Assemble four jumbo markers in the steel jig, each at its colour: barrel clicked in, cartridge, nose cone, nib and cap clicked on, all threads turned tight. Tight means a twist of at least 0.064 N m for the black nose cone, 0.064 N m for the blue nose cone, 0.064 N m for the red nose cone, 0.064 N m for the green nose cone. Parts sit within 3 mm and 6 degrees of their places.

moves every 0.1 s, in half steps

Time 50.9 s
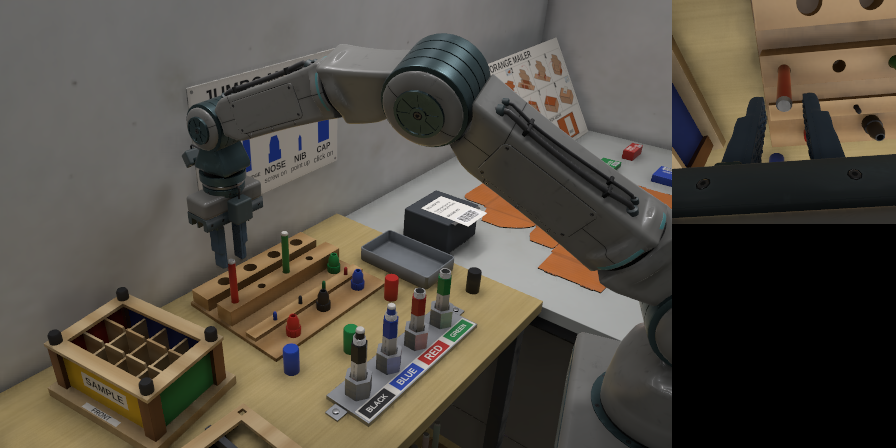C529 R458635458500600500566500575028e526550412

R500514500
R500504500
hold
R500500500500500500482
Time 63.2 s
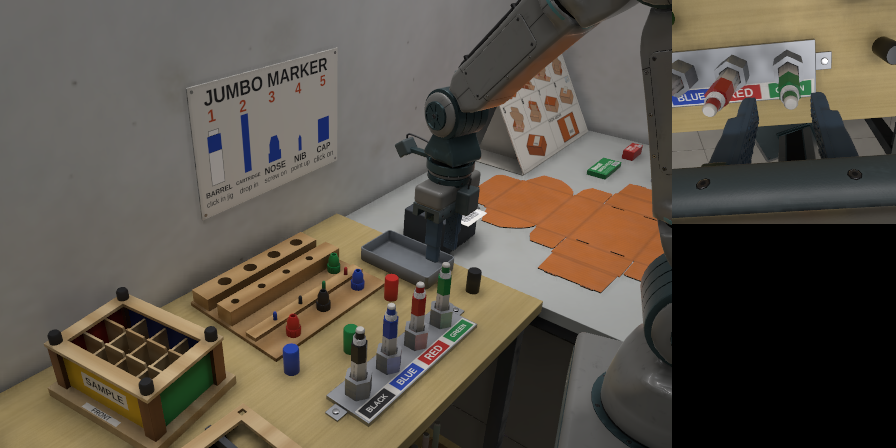C529 R542629455500600500567500575040e577513401

R387522519
R387534519
R393542518e403548522
R393548520
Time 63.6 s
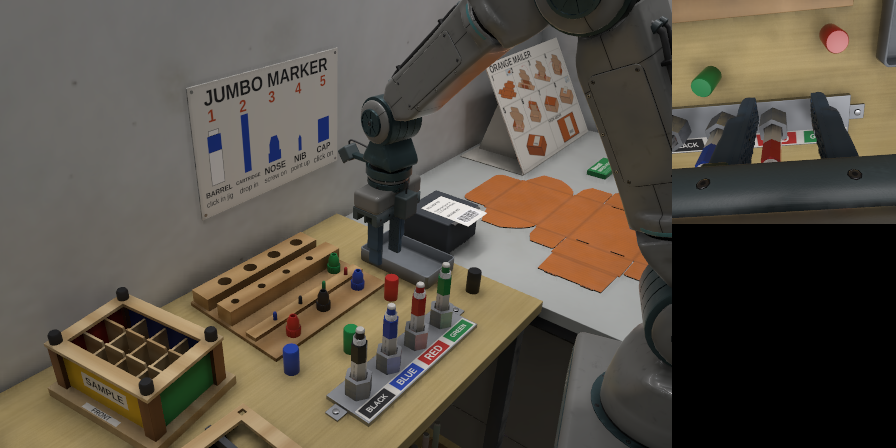C529 R517635459501600499567500575040e559521406

R397556520
R405560520
R425566516
R445566510
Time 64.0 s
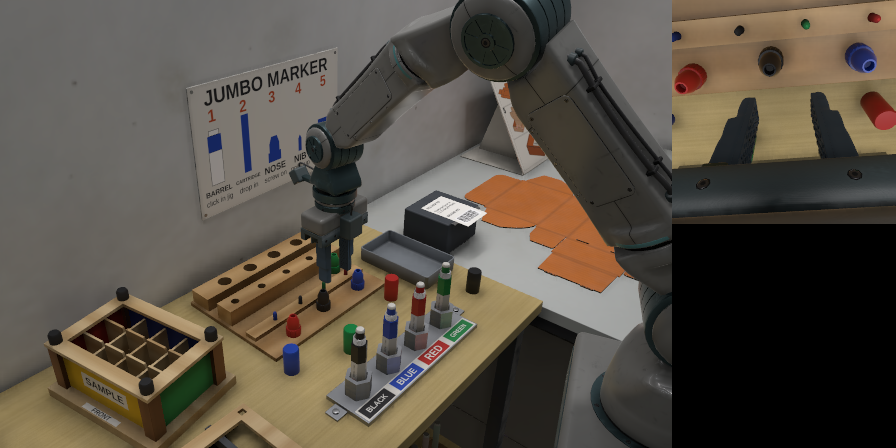C529 R498647463501600499566500575040e542533411

R472544506
R490518503
hold
hold
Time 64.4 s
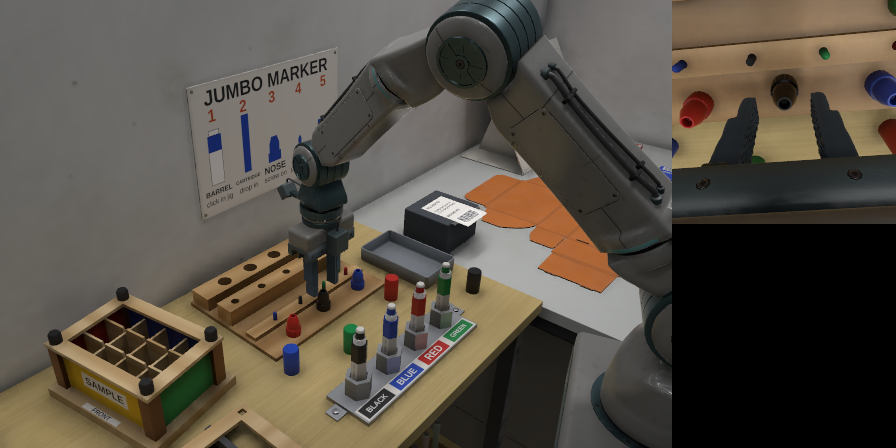C529 R494652464500600500566500575040e538537413

hold
R502518500
R502536500
R502548500
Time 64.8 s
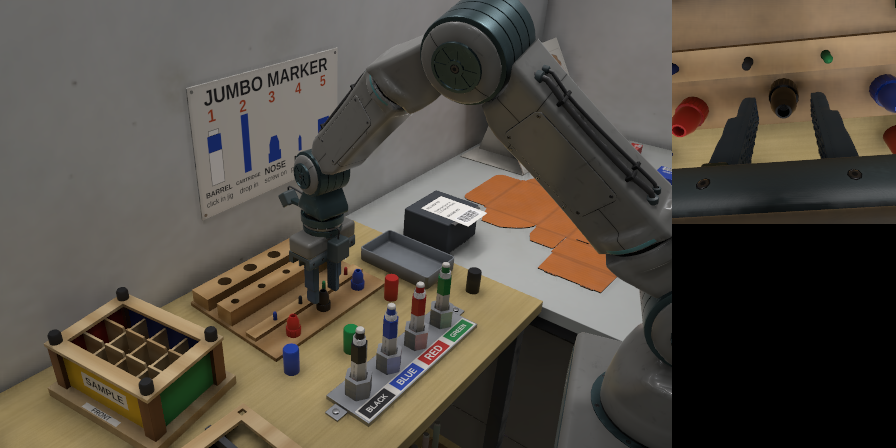C529 R495657464500600500567500575040e537539414

R500542500
R500530500
R498516500500500500460
hold
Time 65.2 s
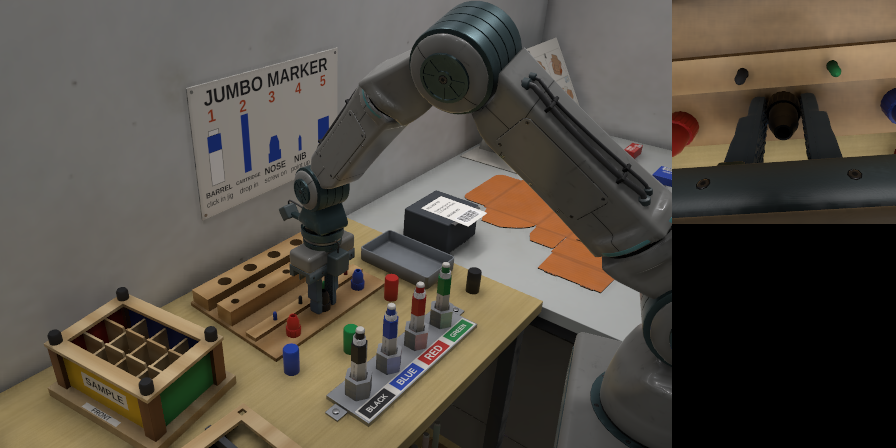C529 R495662464501600500566500575025e535542416

R500500500
hold
R502496498502494500500
R505476488502468500500
R508456473500436500500
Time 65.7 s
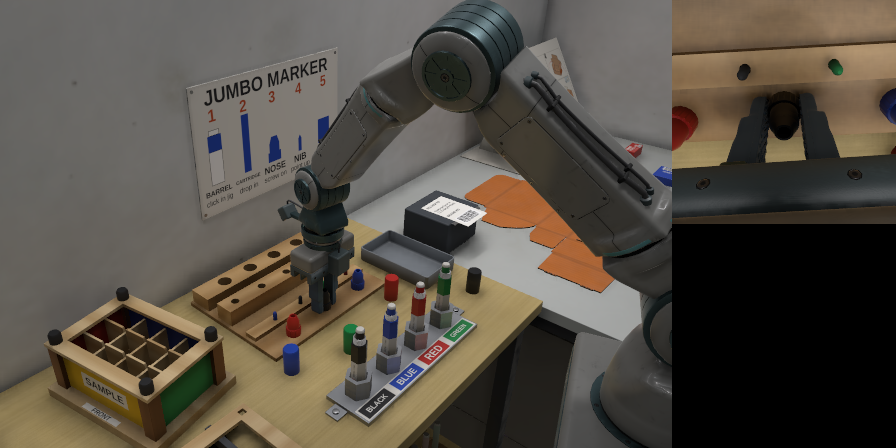C529 R495661463501600501560499580023e536541415

R511446461500410500500
R514452453500398500500
R514456447500392500500
R516456445500390500500
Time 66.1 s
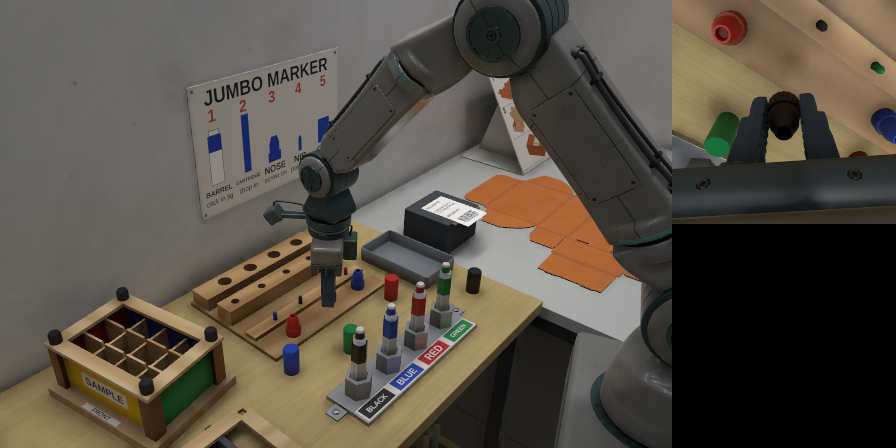C529 R497652455500600501505499600023e546531414

R516458445500388500500e549462486
R516460445500388500500
R516460443500390498500
R516460443500390498500
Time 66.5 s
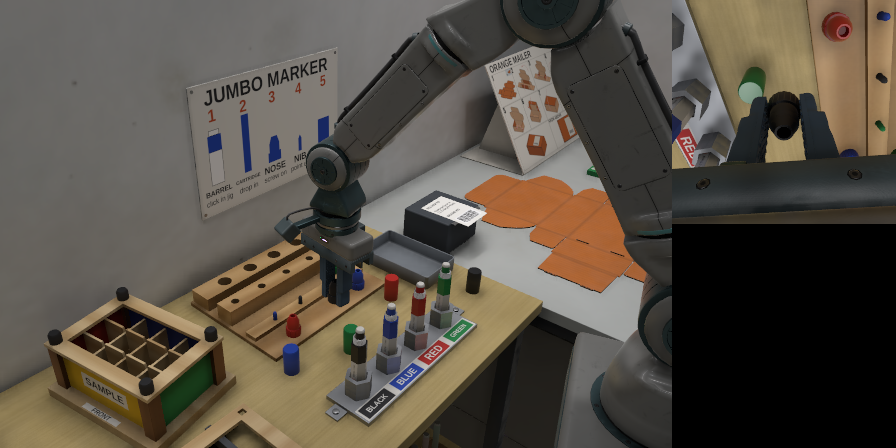C529 R501643442499600500426499567023e557523411

R516462443500390500500
R518464442500388500500
R517464440500388500500
R517466440500390500500
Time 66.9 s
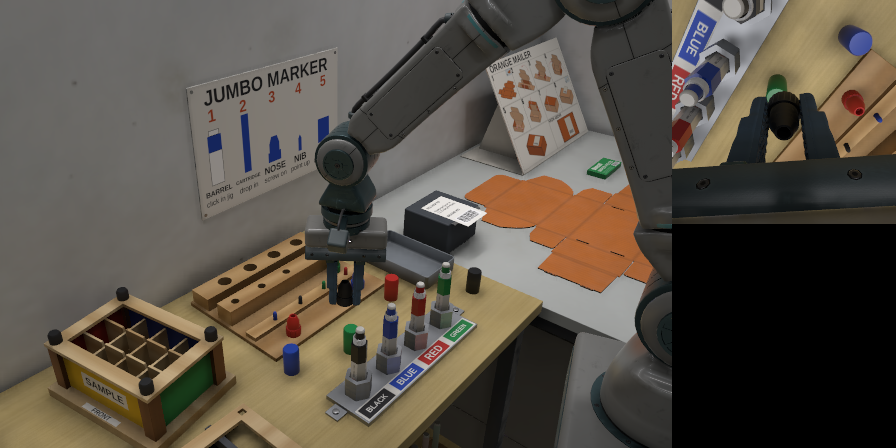C529 R504635430499600500400499495023e566518408

R517470438500390500500
R517476438500390498500
R515494441500388498500
R514510447500396500500
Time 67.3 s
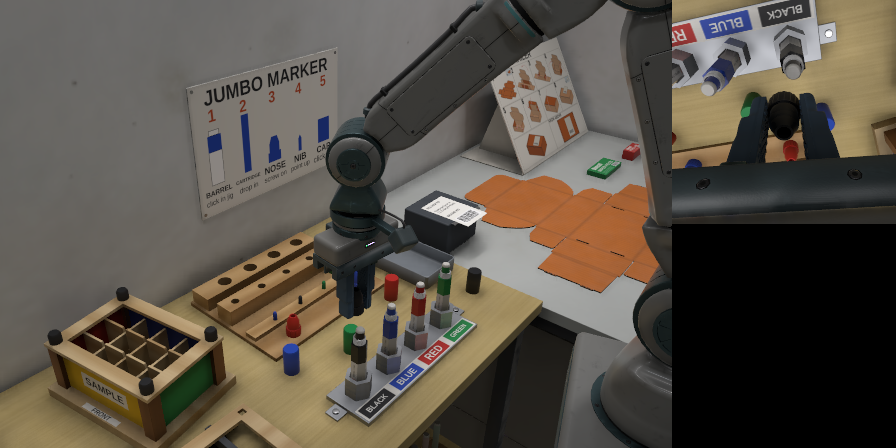C529 R507630418500600500433500426023e573515405

R509512467500432500500
hold
hold
hold
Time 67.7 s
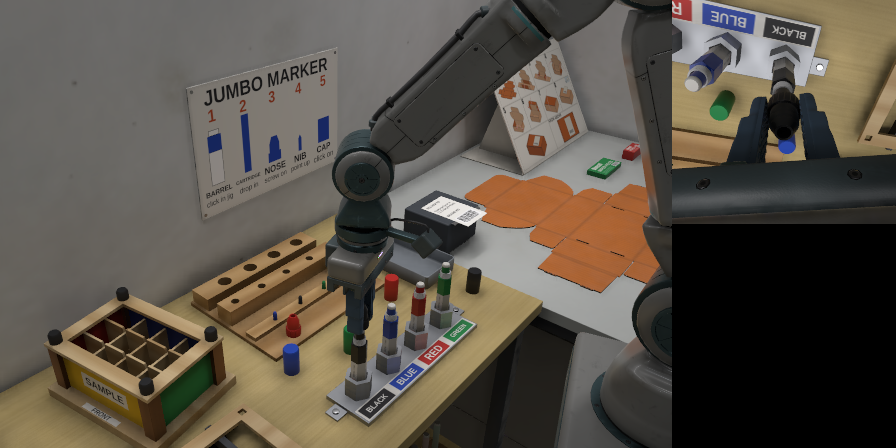C529 R508632414500600500458500409023e573515405

hold
R500518500
R500534502
R500534502
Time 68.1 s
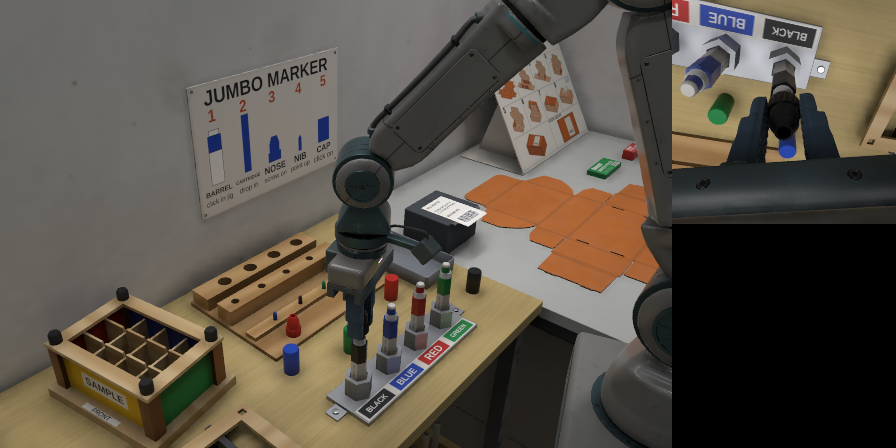C529 R508635414500600500458500409023e571516406

R500520502500500502500
R500510500
hold
hold
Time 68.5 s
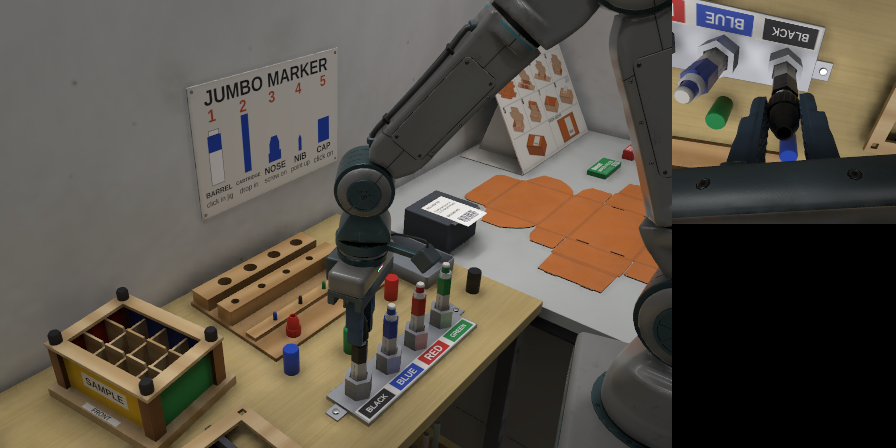C529 R508637414500600500458500409023e570516407

R500500500
R500494500
hold
hold
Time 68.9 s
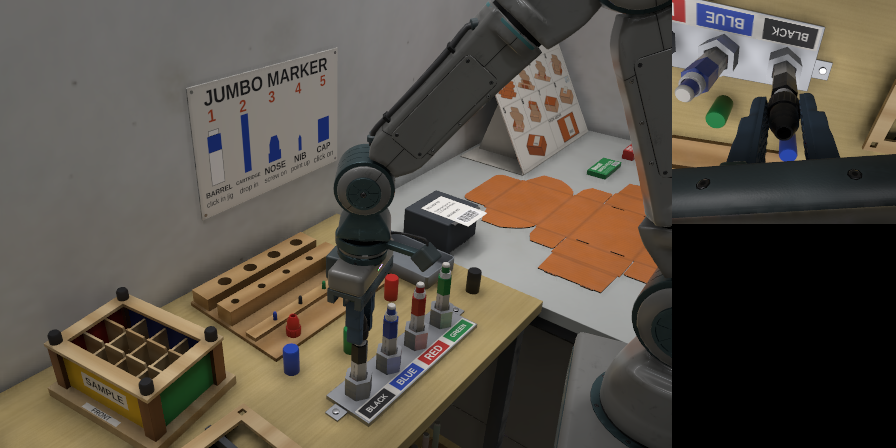C529 R508637414499600500458500409023e571516406

hold
hold
R502502500500500502500
R502506500
R502510500
